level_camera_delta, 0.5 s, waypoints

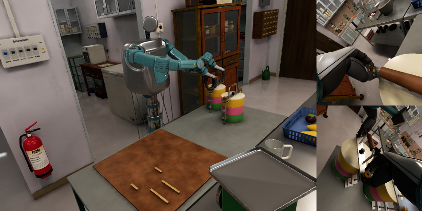R 332 514 1472, -1 100 0, 96 1 28, 20, tips 15 31 124, 24 66 125, 6 65 126. L 449 513 1634, 0 100 0, -96 0 -28, 19, tips 16 -29 124, 24 -63 126, 7 -64 126. Base. Camera 714, -4 38 92, 99 11 0

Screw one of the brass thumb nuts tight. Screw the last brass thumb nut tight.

R501500500500612500483t501513496i499492498m500493497 L500500500500612501483t501484495i499506498m499507497 B500500500
